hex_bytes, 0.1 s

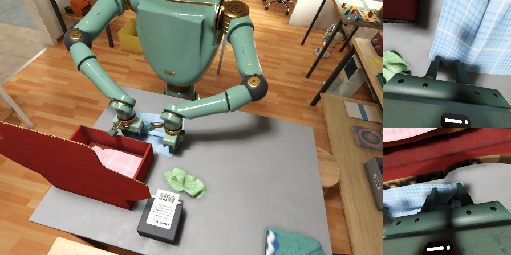R -213 771 537, 0 100 0, -97 0 23, 46. L -32 768 493, 0 100 -1, 23 1 97, 34. Base. Camera 784, 5 79 62, 100 -6 0

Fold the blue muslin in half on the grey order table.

80080080080080080094880A8047BC800800800B66800800800
